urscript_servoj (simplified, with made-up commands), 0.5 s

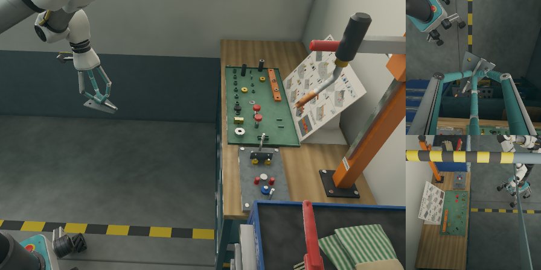R joints 38 125 -70 140 90 -56 83, 197 -537 943, -6 -2 -100, 45 -89 -1, 1, tips 0 -9 199, 6 4 198, -2 4 199. Torso joints 399. Base. Camera -663 -433 1583, 58 -38 -72, -53 -85 2
servoj([0.6645, 2.1837, -1.2148, 2.4352, 1.5645, -0.9763, 1.4564])
rq_move(253)
set_thumb([0.000, -0.009, 0.199])
set_index([0.006, 0.004, 0.198])
set_middle([-0.002, 0.004, 0.199])
set_torso([0.399])
set_base([0.000, 0.000, 0.0000])

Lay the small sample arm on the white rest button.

servoj([0.6657, 2.1865, -1.2128, 2.4362, 1.5684, -0.9781, 1.4539])
rq_move(239)
set_thumb([0.000, 0.007, 0.193])
set_index([-0.010, -0.005, 0.191])
set_middle([0.014, -0.008, 0.189])
set_base([0.089, -0.086, -0.2544])
